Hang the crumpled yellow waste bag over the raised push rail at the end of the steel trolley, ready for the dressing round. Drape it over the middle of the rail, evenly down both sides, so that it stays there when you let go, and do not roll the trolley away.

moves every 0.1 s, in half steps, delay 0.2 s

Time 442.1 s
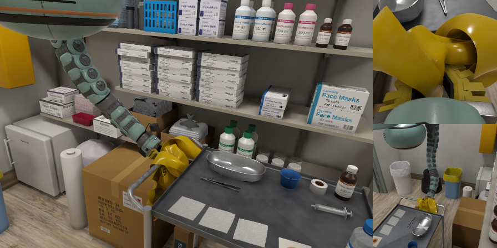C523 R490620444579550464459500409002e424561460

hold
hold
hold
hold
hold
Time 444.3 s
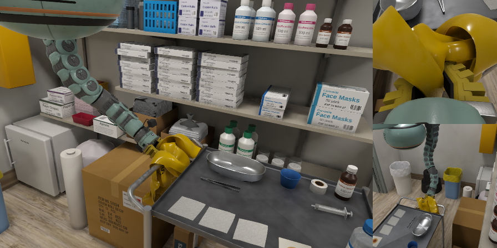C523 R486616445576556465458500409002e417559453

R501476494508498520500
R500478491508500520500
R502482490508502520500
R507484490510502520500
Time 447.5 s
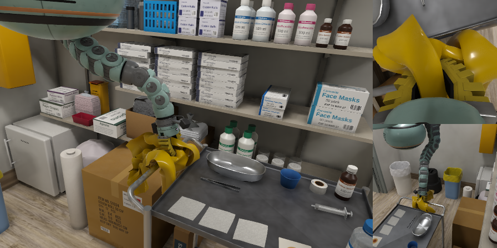C523 R495605433525596485447500415002e445539445

hold
hold
hold
hold
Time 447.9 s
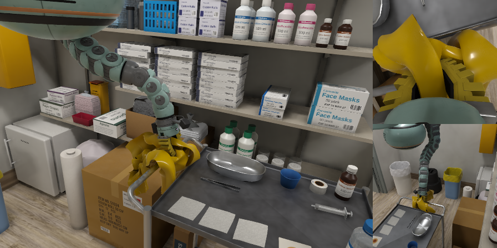C523 R495605433525596485447500415002e445539445

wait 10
R504502497501500503500
R506506496
R509506495501500503500
R507510494500502504500
R509510495503502504500
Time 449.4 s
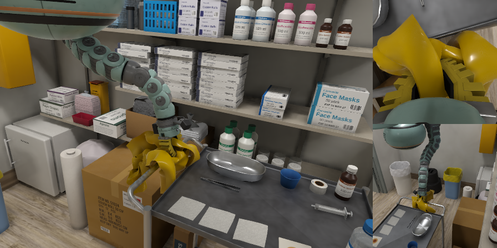C523 R496606433524596485447500415002e447539447

R505512498503502504500
R503512495501504503500
R499512497
hold
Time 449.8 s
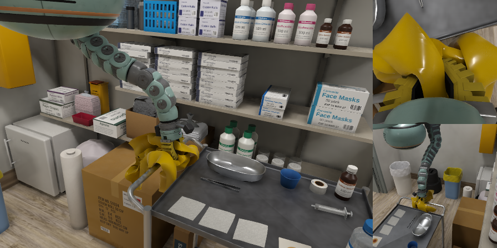C523 R497608431521597487446500416003e453538451

R498502499499500502500
hold
hold
hold
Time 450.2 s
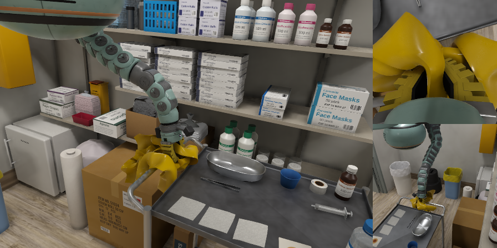C523 R497609431520597486445499416003e454538452

R502500501500500500537
hold
hold
hold
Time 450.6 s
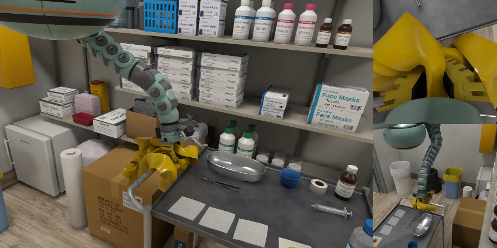C523 R497609431520597486445499416002e454538452

hold
hold
hold
hold
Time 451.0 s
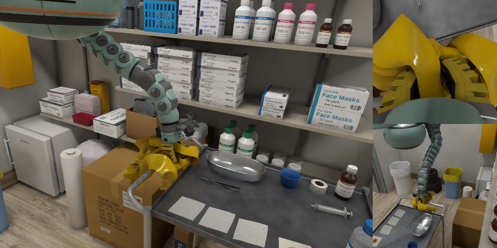C523 R497609431520597486445499416027e454538452

hold
hold
R499498497
R496488498499502497500
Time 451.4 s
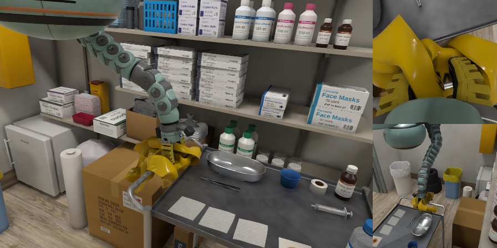C523 R497609431520597486445499416041e454538452

R496478500
R490472502499500497500
R494466504499500497500
R492466503499500497500
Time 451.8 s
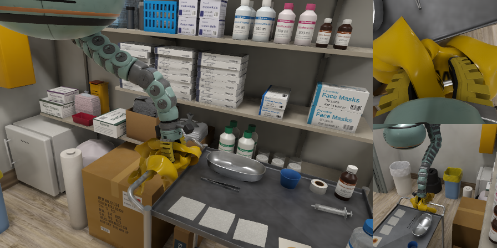C523 R497606431521597485444500417041e449537448

R494466504499500497500e475494473
R491466500497500496500e473500474
R489464499498500495500e474498476
R487464500498500495500e475494479
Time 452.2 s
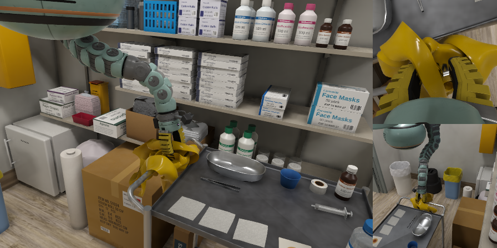C523 R495599432523596484445500417041e444535442

R483464503496500494500e469494481
R472460507494500488500e455492479
R462462511490498484500e440488478
R451472514488496483500e431498487
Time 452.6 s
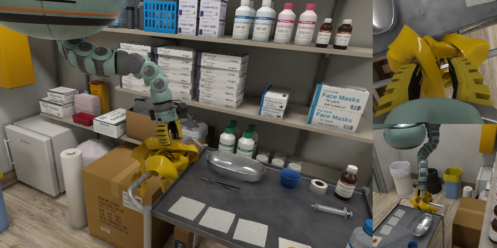C523 R492591434528594481445500416041e436534437

R447482519490496484500e427514501
R442490519489496481500e416526513
R440500520488496479500e407530523
R439506522487496476500e407524523
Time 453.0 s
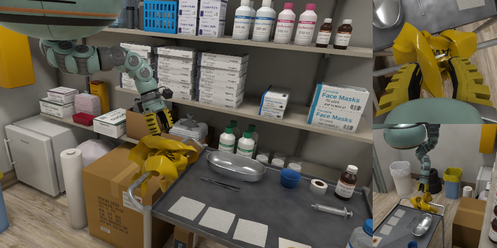C523 R482585438540588475448500415041e421535437

R439510522488496479500e413516521
R443512522489496481500
R454510518492496485500
R474506512495498491500
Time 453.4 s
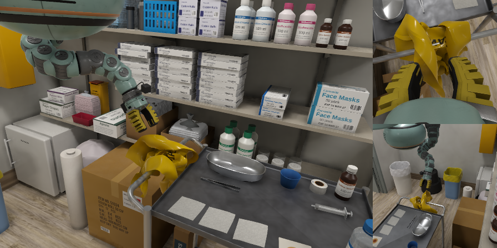C523 R469586443554579470451500413041e403539442

hold
hold
R500500500
hold
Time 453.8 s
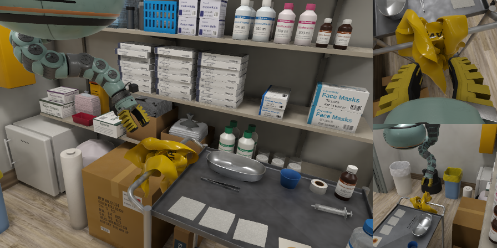C523 R464587445559574468452500412041e399540442

hold
hold
hold
hold
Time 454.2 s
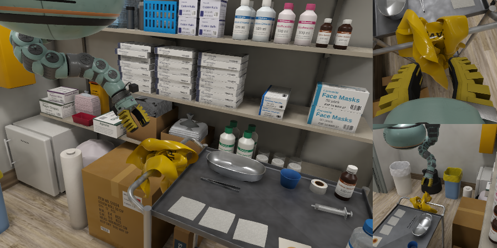C523 R464587445558574468452500412041e399540442

hold
hold
hold
hold
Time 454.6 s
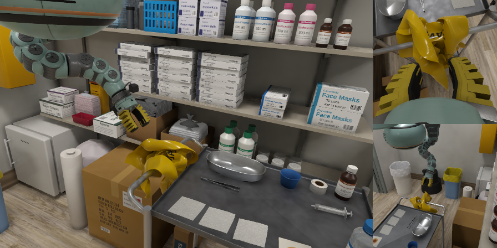C523 R464587445558575468452500412041e399540442

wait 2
R515492496497498492500
R533486491492498485500
R548478487488498479500
R553476485489498477500
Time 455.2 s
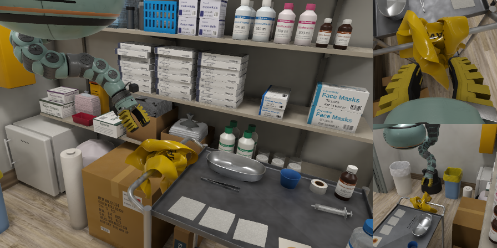C523 R466586445561572467453501412041e400540442

R549478486488498479500
R540482490491498482500
R525488494494500488500
hold
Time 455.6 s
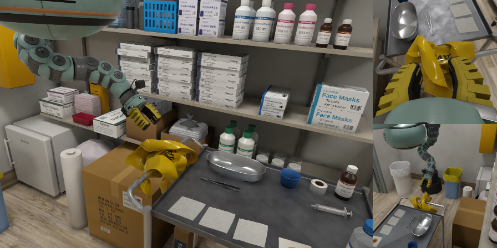C523 R477582442572559463454500411041e405542441

hold
hold
hold
R503500499505508503522
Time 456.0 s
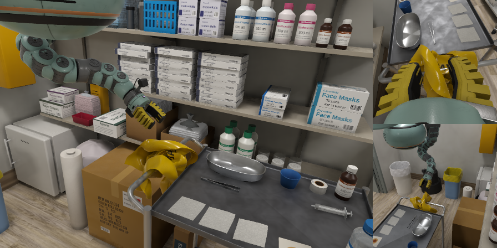C523 R479581441574556462454500411041e406543441

R505500498513516506500
R509500500517524506500e524510520
R508504497519528507500e526512524
R507504499521530508500
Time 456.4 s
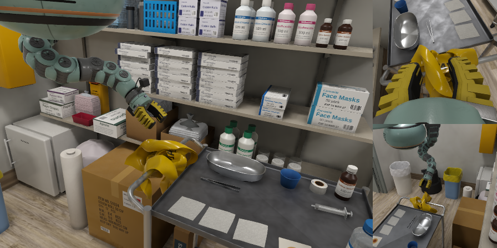C523 R480581441568561459445505417041e409543443

R508502497520530509500
R509502500522528510500
R509502500522528510500
R507502499520530509500
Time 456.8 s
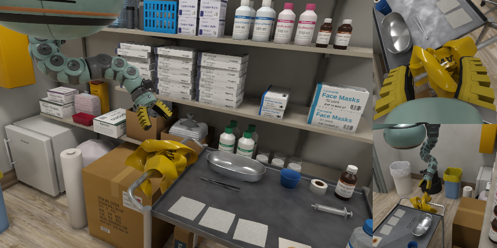C523 R482581441555571456428513431064e416545448

R509502500521530508500
R509502500521530508500
R509502500521530508500
R509502500521530508500
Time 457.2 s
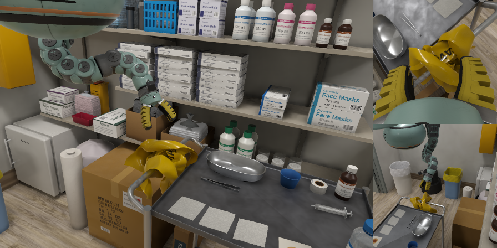C523 R483582440541580457415517451064e424545451

R509504500521528508500
R507506499520528509500
R509506500522530510500
R512508499521530508500
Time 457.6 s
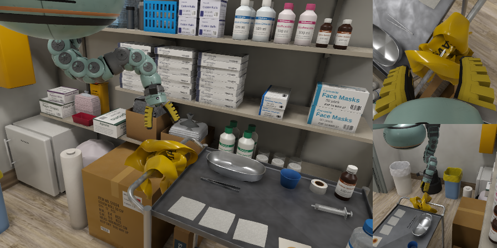C523 R485583440527588462405518473064e432544454

R512508499521530508500
R510512498520528509500
R512512499521528508500
R509514500521528508500
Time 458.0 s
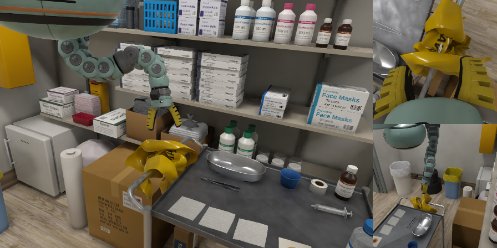C523 R488585439514595472401514497064e441542454

R509514500521530508500
R511514501521530508500
R510514498521528508500
R509512500519524507500
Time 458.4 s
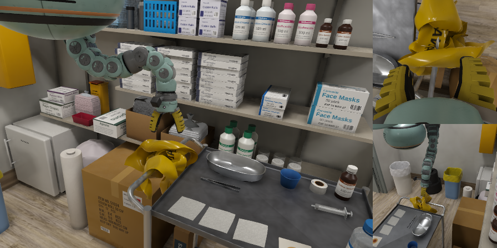C523 R490588439504599484402507520064e448540453

R507510499514520507500
R504504500509512504500
R500502500
hold
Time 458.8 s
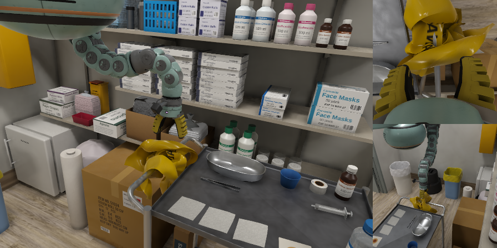C523 R491591439498600495406500534064e453538451

hold
hold
R500510500
R500522500
R500530500
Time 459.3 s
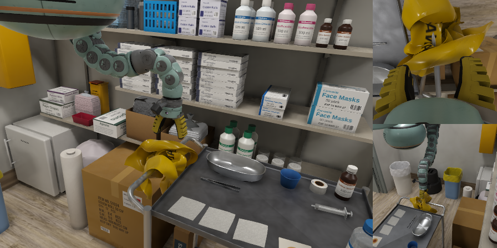C523 R491591439498600495406500535064e453539451

R500532500
R500532500
R502532501499502497500
R499532502
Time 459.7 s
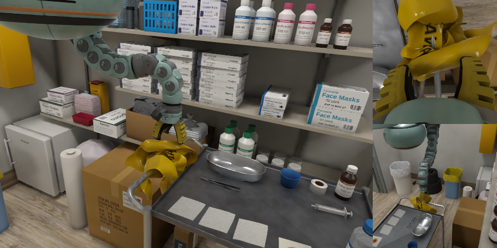C523 R491597439497600495406499535064e454540451

R500530500
R500526500500500500497
R500526500500500500508
R500524500
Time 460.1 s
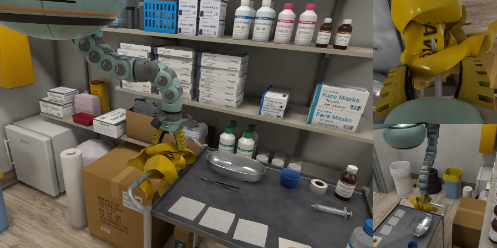C523 R491604439498600495407500535064e455542451

R497524501500500500490
R499522502
R502518501
R502518501
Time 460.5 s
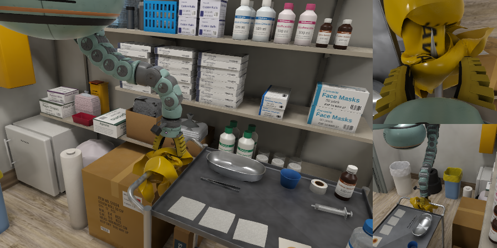C523 R491609439498600495407500536063e456542452

R502516501499500497505
R500516500
R498518499
R501518498
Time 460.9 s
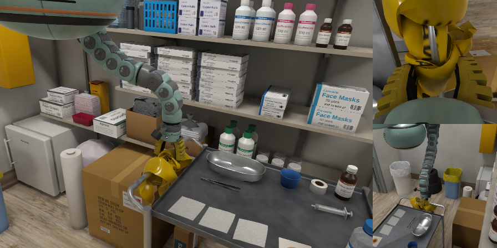C523 R492613439499600495406501535054e457542452

R500516500
R500514500
R502510501500500500497
hold
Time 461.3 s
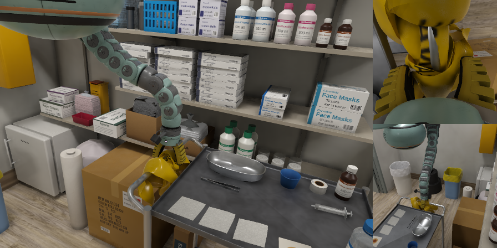C523 R491617439499600495407501536064e460541452

R500502500
hold
hold
hold
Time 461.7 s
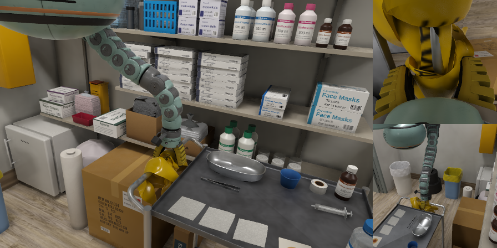C523 R492618439499600495407501536063e461540452

hold
R500500500500500500490
R500500500500500500490
R500500500500500500490
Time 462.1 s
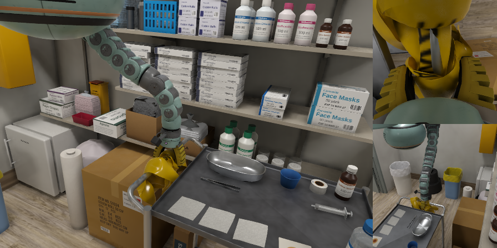C523 R491618439499600495407501536062e461540452

R498500499500500500490
R500500500500500500490
R500500500500500500490
hold
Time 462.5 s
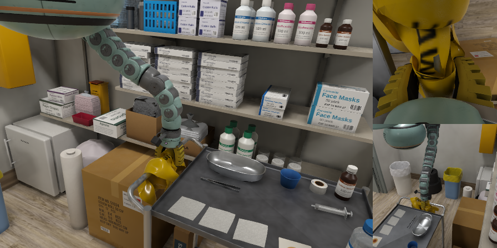C523 R491618439498600495407500536044e461541452

R500500500500500500490
hold
R500500500500500500505
hold
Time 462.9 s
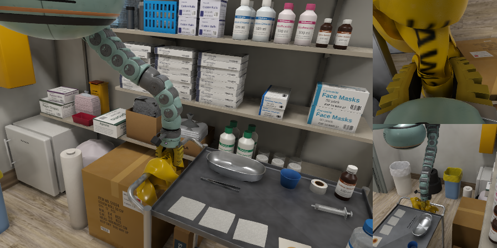C523 R491618439499600495407500536031e461541452

hold
hold
hold
R500500500500500500497
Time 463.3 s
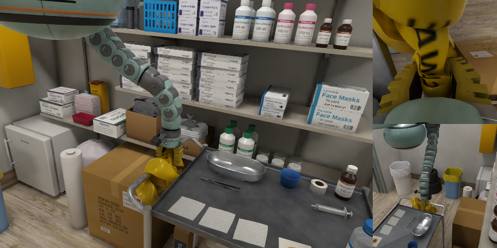C523 R491618439499600495407500536034e461541452

hold
hold
hold
hold
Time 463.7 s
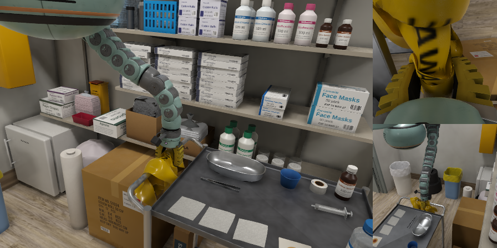C523 R491618439499600495407501536039e461541452

hold
hold
hold
hold
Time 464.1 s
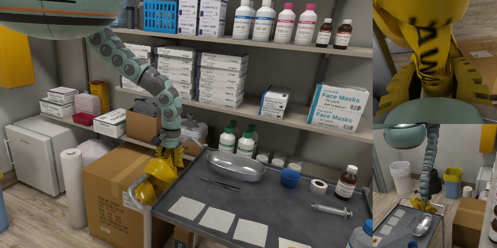C523 R491618439499600495407501536037e461541452

hold
hold
R500500500500500500528
hold
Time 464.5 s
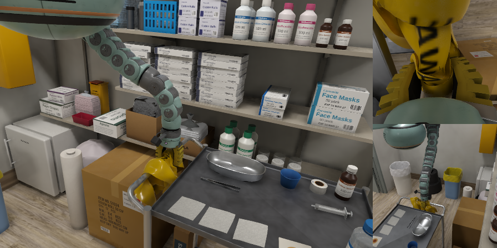C523 R491618439499600495407501536037e461541452

hold
hold
hold
hold
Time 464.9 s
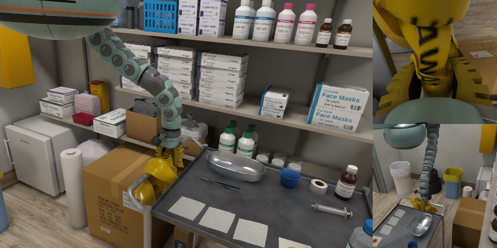C523 R491618439499600495407501536040e461541452

hold
hold
hold
R500490500
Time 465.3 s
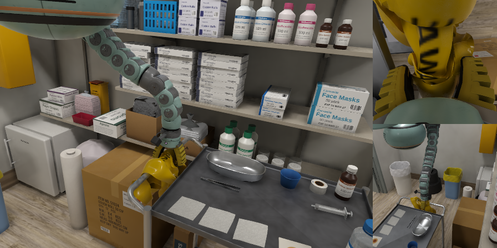C523 R491618439499600495407501536067e461541452

R500478500
R500466500
R502456501
R499454502
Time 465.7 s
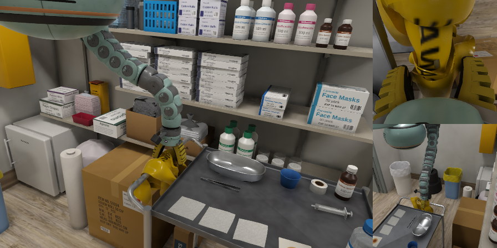C523 R491615439499600495407501536067e457542452

R500454500
R499454497502498501500e493496501
R496454494
R492452489499500502500
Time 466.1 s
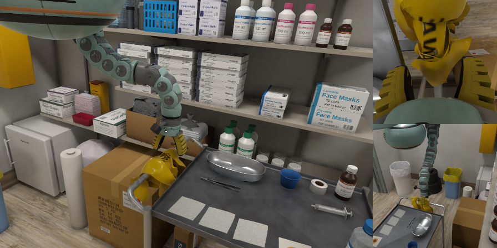C523 R491605440499600495406501535067e453542452

R483450485496500503500
R472452476496500505500
R463454467494500504500
R462462464494500504500
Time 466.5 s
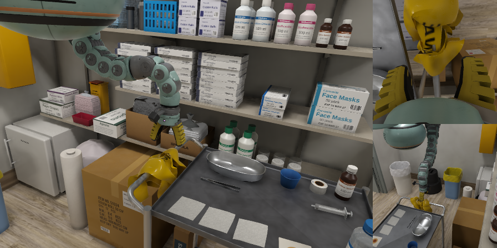C523 R489594438498600494406501535067e450541451

R465472466494502504500e473492467
R469480468494502504500e470484451
R464480463e466478442
R460480454496500503500e462478444
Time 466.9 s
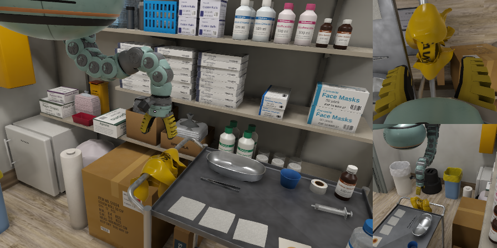C523 R481587431497599489406501535067e443539444

R456486444e459482447
R456494439e456482448
R457500437e455478450
R456502439e458474453
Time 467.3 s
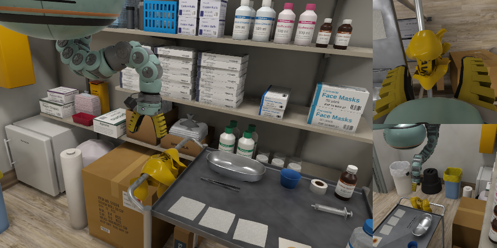C523 R472584421495599487406500535067e435535432

R460500444e462472460
R464500450e468476469
R479498466e480484482
hold
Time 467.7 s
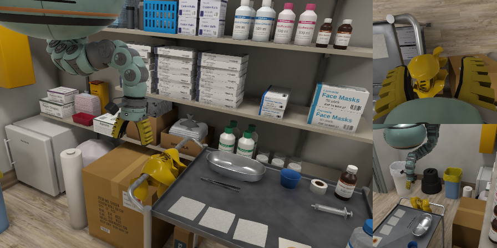C523 R463584408495599487406500535067e426530424

hold
hold
hold
hold
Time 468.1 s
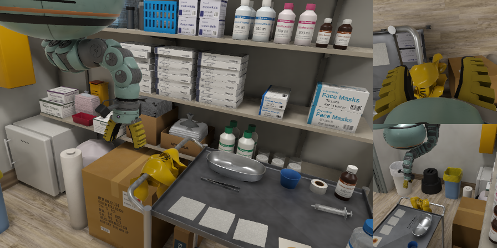C523 R462584405495599487406500535067e425529423

hold
hold
hold
hold
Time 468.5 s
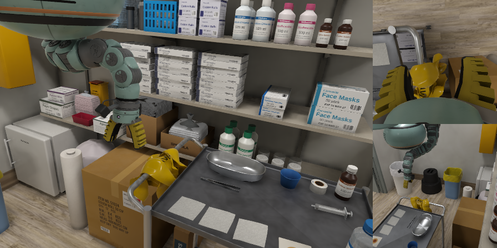C523 R462584405495599487406500535067e425529423

hold
hold
hold
hold
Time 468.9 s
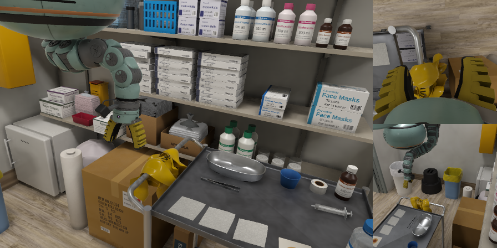C523 R462584405495599487406500535067e425529423

done
